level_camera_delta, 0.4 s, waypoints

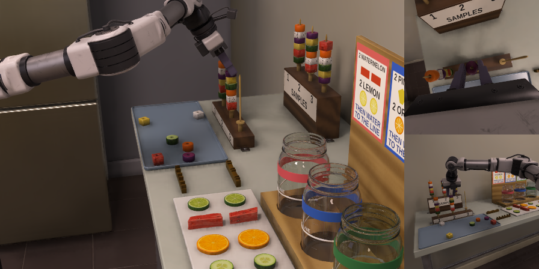R 61 466 1563, 50 86 9, 18 0 -98, 28. Base. Camera 643, -1 39 92, 100 4 0

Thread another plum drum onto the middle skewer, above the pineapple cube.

R500503500499500501516 B499500500
